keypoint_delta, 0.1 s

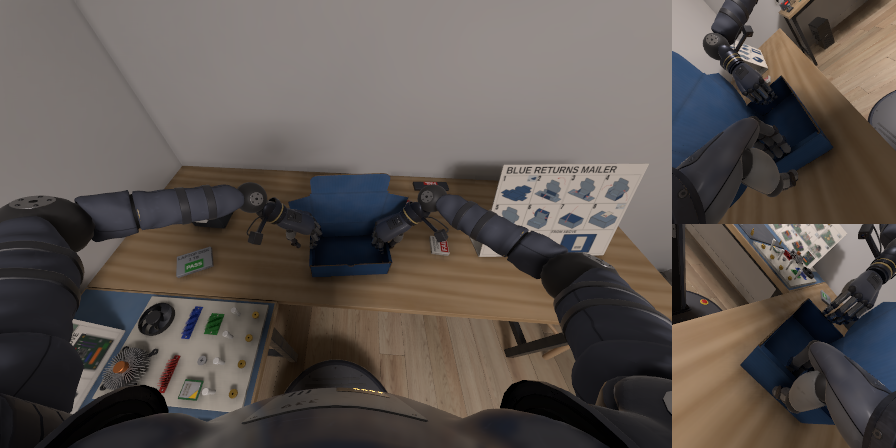R 156 621 384, 0 100 2, -97 0 -23, 3, tips 16 36 124, 20 55 126, 3 53 124, -13 50 122, -27 50 109. L -92 575 371, 3 100 1, -100 3 -5, 27, tips 15 -24 124, 21 -65 124, 4 -66 124, -13 -70 122, -27 -72 109. Base. Head -1 52. Camera 665, 0 79 62, 100 0 0

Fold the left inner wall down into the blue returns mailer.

R500510501497499495506499497t504539479i499475488m501491495r501495498l500500500 L498518502487500498500502498t500500500i499492503m500496502r500500500l500500500 B500500500
